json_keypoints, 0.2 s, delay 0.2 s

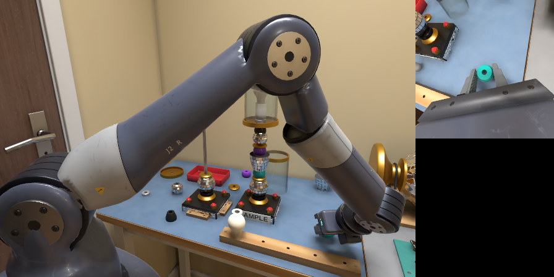R 511 -343 34, 61 35 -71, 50 -87 0, 36. Base. Camera -122 -348 458, 84 45 -29, 46 -89 -4
{"arm": {"points": [438.0, -385.4, 118.8, 497.5, -319.0, 33.8, 525.3, -367.4, 33.8]}, "base": [0.0, 0.0, 0.000]}

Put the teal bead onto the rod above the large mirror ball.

{"arm": {"points": [428.8, -314.5, 192.5, 488.6, -249.6, 107.2, 514.7, -293.7, 107.4]}, "base": [-0.2, 0.1, 0.000]}
